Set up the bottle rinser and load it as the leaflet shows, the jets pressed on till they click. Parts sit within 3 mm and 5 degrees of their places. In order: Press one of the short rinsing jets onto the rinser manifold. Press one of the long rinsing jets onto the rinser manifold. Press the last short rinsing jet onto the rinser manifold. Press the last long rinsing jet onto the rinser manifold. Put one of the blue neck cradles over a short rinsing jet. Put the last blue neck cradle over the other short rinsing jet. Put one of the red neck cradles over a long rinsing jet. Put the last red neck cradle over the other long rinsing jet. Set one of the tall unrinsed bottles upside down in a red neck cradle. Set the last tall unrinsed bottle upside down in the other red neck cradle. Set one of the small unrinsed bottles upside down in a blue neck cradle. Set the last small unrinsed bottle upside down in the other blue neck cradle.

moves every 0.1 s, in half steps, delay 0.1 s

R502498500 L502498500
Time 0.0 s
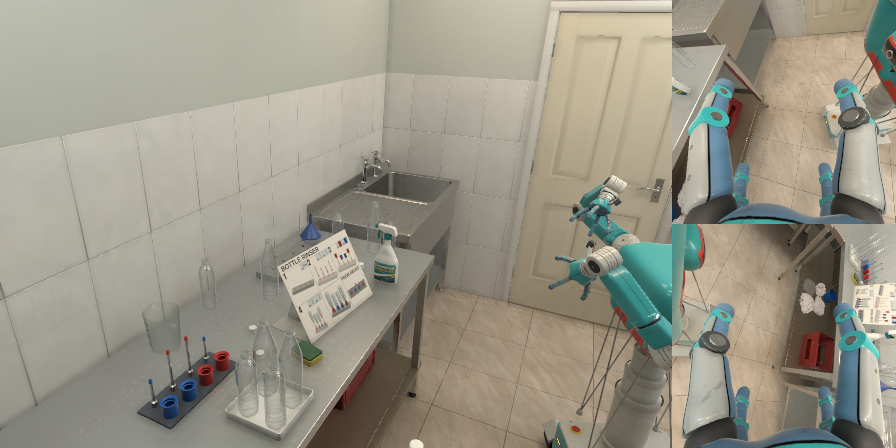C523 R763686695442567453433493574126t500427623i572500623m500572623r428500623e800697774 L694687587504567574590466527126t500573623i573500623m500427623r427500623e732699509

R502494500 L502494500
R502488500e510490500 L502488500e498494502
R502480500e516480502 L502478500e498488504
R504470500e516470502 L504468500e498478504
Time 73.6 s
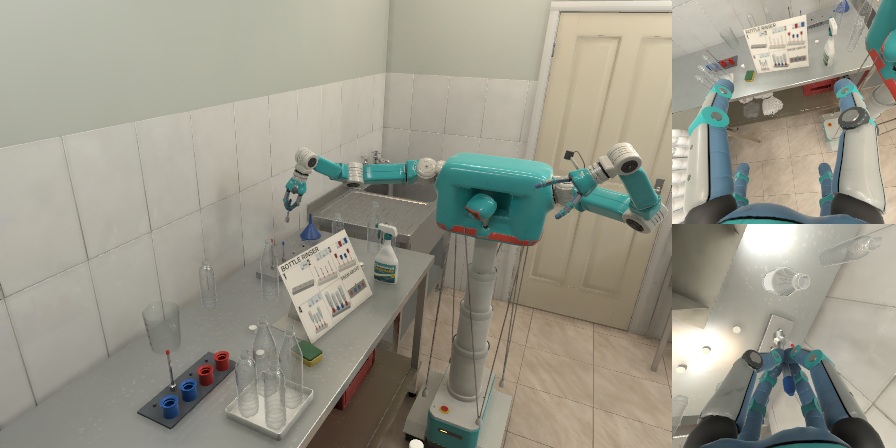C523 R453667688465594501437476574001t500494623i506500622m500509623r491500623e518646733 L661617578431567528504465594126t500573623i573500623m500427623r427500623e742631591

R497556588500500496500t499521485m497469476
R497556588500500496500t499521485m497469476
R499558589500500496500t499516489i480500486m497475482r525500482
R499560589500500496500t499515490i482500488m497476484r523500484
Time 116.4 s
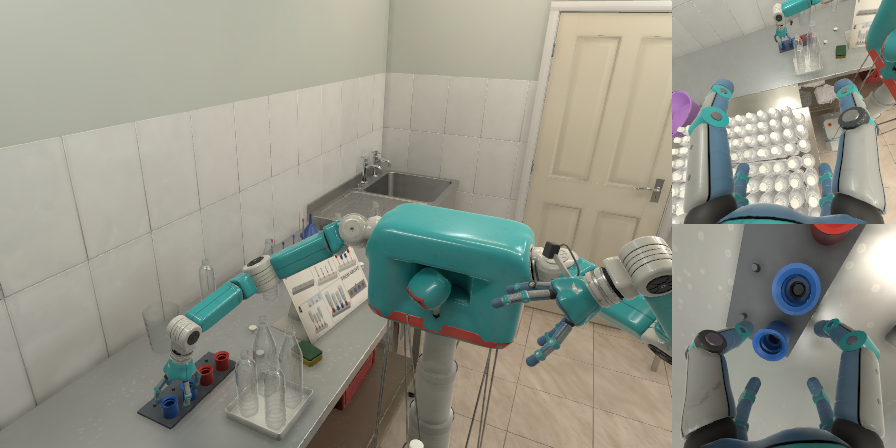C523 R390739506478598500566515427086t500450623i550500623m500549623r450500623e445674562 L581617418431567527504466594126t500573623i573500623m500427623r427500623e662631430

hold
R504518502
R505542502
R504552502
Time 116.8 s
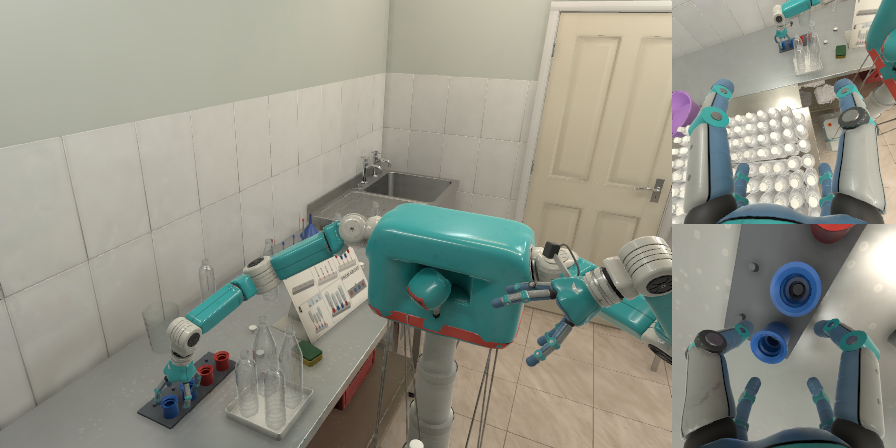C523 R390742506478598500566515427086t500450623i550500623m500549623r450500623e445674561 L581617418431567527504466594126t500573623i573500623m500427623r427500623e662631430

R502544501
R502526501
R501508503
hold
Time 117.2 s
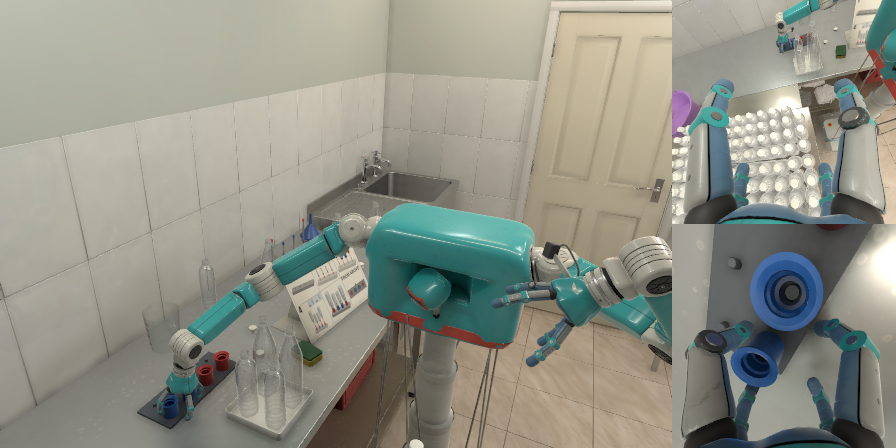C523 R390750506478598500566515427086t500450623i550500623m500549623r450500623e448678558 L581617418431567527504466594126t500573623i573500623m500427623r427500623e662631430

hold
Rt500505500i496500500m500496500r504500500
Rt500513500i488500500m500488500r512500500
Ri488500500m500488500
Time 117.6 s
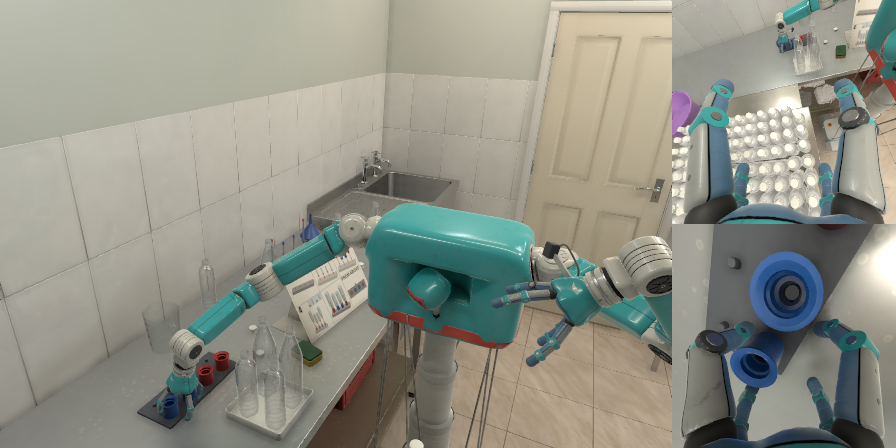C523 R390750506478598500566515427081t500453623i548500623m500548623r452500623e448678558 L581617418431567527504466594126t500573623i573500623m500427623r427500623e662631430

Rt500507500i492500500m500492500
Rt500504499i493500499m500493499r507500499
Rt500508498i488500498m500488498r512500497
Rt500512497i484500496m500484496r518500496
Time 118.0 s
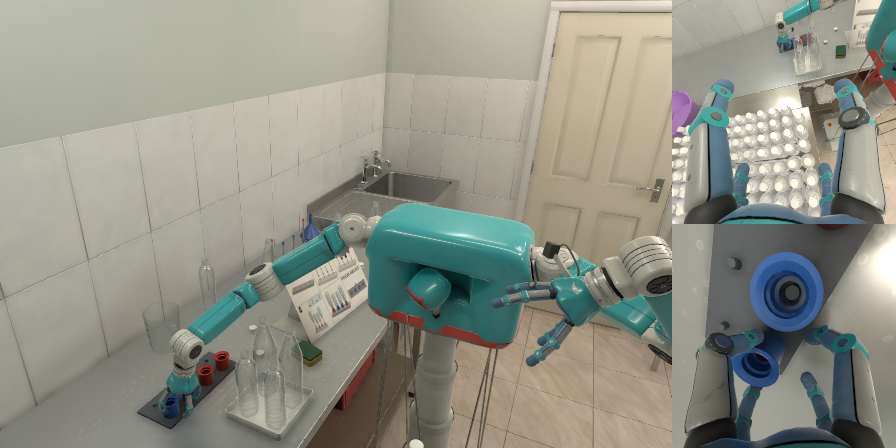C523 R390750506478598500566515427062t500462623i537500623m500537623r461500623e448678558 L581617418431567527504466594126t500573623i573500623m500427623r427500623e662631430

Rr516500496
R500494500t500513497i490500497m500490497r519500495
R500484500t500510498i498500500m500498500r515500497
R502470501t500507499i503500502m500503502r512500498
